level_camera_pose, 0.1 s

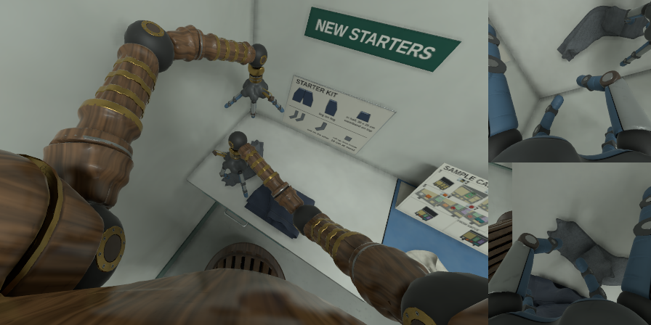R -59 880 463, -11 99 -6, 88 13 45, 45, tips 0 -32 178, 146 0 158, 0 32 179, -146 0 158. L 52 661 732, 0 100 0, -12 0 -99, 46, tips 0 32 179, 146 0 157, 0 -33 179, -146 0 158. Base. Head 10 58. Camera 1735, 0 85 52, 100 0 0
R485720366489599494588513545045t500500500i500500500m500500500r500500500 L513665433500600500488500401046t500500500i500500500m500500500r500500500 B500500500 E500500

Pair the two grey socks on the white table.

R484722365494600497589507545043t500501500i501500500m501499500r499500500 E499500
